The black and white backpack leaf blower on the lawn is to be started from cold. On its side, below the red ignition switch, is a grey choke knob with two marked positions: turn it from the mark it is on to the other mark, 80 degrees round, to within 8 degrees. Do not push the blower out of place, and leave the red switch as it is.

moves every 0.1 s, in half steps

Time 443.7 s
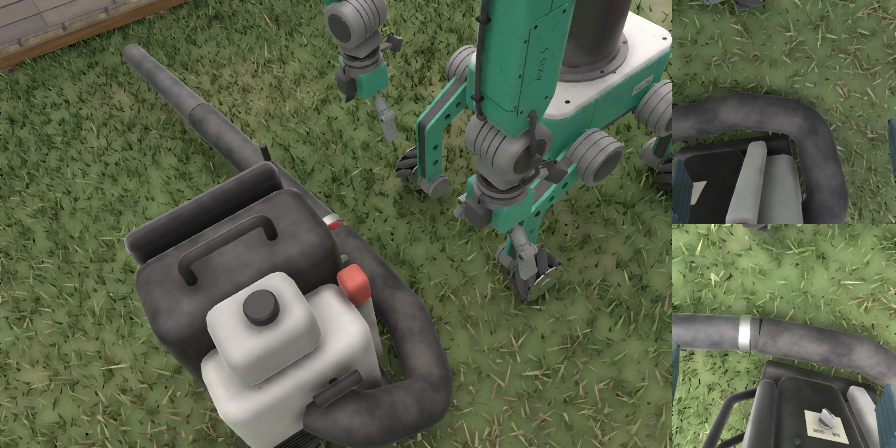C554 R486681439500600500555500417116e463552473 L528677363500600500555500417116e537538367

R502498501 L502496501
B502504506
L500498500 B508514521
B516527539
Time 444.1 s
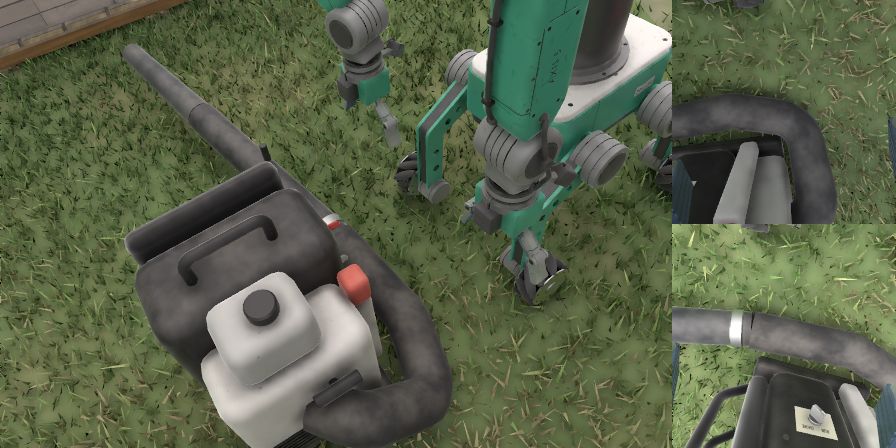C554 R487682432501600499558499419116e463553468 L532676358500600499558499419116e539538364

B521537552
L505502496 B522540555
B519534549
B514522535
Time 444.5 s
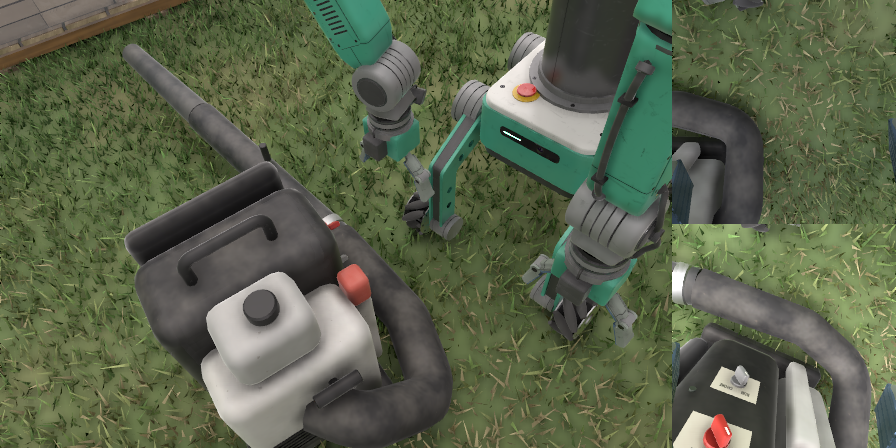C554 R496681400500600501570501428116e467553432 L552678333499600501570501428116e558538341

B506508516
hold
hold
hold
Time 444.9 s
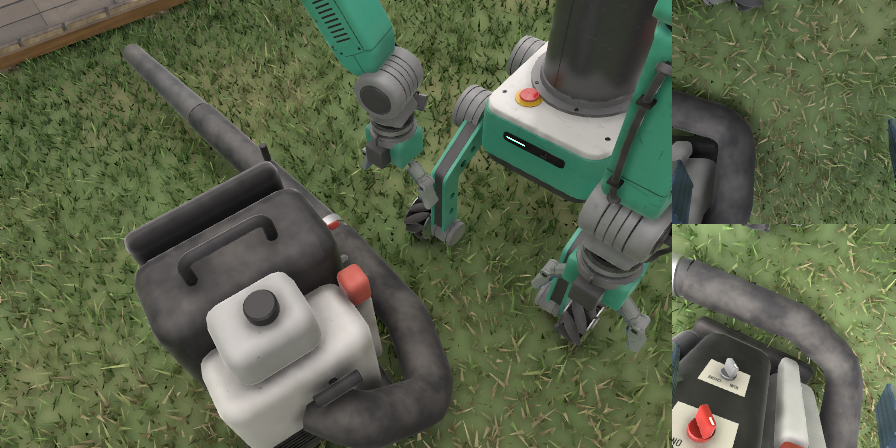C554 R496682399500600500571500429116e467553427 L552677333500600500571500429116e560538339

hold
hold
hold
hold
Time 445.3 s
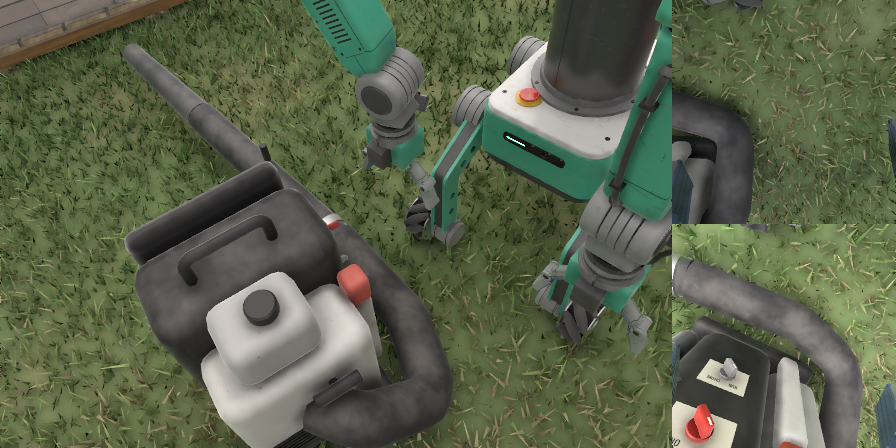C554 R496682398500600500571500429116e468553427 L553677332500600500571500429116e561538338

hold
hold
R496506500497502505460
R492514498493504512460
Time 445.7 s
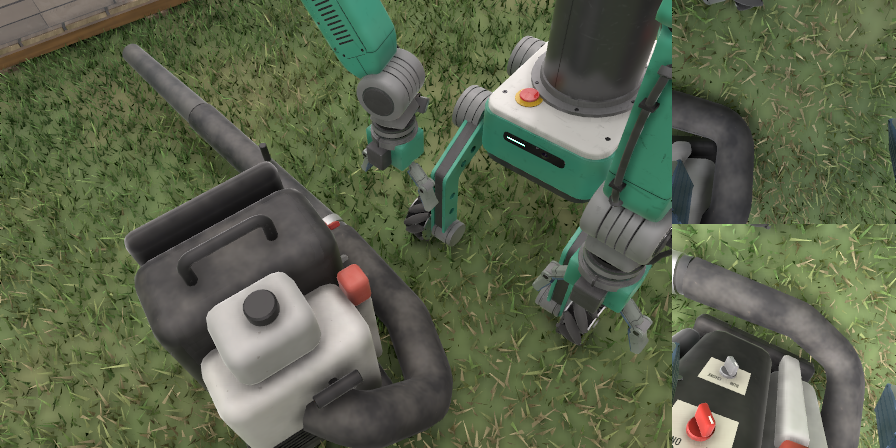C554 R496683398498600499570501429116e468553426 L553677332500600500571500429116e561538338

R489522496489506519460
R485528494488508526500
R483534493487508532500
R479536493488508534460
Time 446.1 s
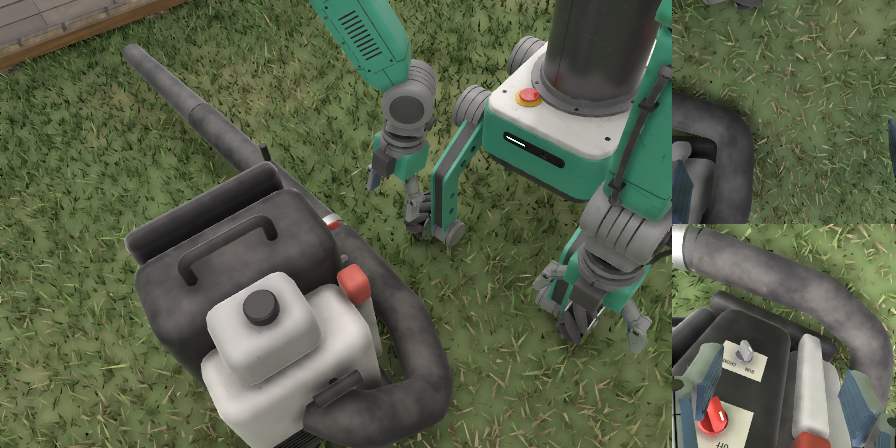C554 R493688397482598493566507425078e472559423 L553677332500600500571500429116e561538338

R479536493490508535471
R479536493493506537500
R482536492495504538500
R480536491499504538500e546572482
